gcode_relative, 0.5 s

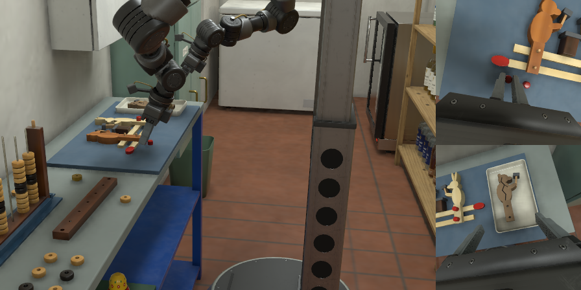R 409 -241 118, 53 1 -85, 3 -100 0, 110. L 418 135 47, 38 1 -93, 3 -100 0, 15. Base. Camera -49 1615 606, 16 -92 -35, -98 -17 1

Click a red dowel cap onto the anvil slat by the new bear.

T2 G91 G1 X52.1 Y-33.8 Z19.5 A-0.1 B0.4 C-0.1 S0.0
